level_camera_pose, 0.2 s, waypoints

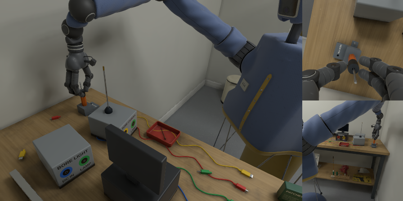R -297 429 723, -2 100 -5, -37 -6 -93, 25, tips 0 -24 176, 15 23 178, -15 24 178. Base. Camera 552, 2 55 84, 100 -3 0
R426607431498600495463494407025t500500500i500500500m500500500 B500500500

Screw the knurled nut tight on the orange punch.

R425607431503600495542494409024
